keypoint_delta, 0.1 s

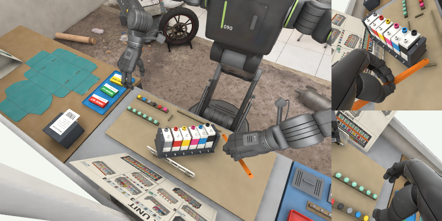R -166 568 539, 0 100 0, -55 0 -84, 64, tips 15 7 124, 24 86 126, 7 87 126, -10 41 65, -21 39 60. L 186 620 243, 0 100 0, 99 0 -17, 2, tips 18 -38 124, 23 -54 124, 6 -57 126, -10 -42 56, -22 -42 51. Base. Camera 772, -7 83 56, 100 8 0

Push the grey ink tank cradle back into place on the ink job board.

R500500500t500500500i500500500m500500500r500500500l500500500 L476496529496500504505500495t498489496i500502499m500509496r499499499l500500500 B500500500
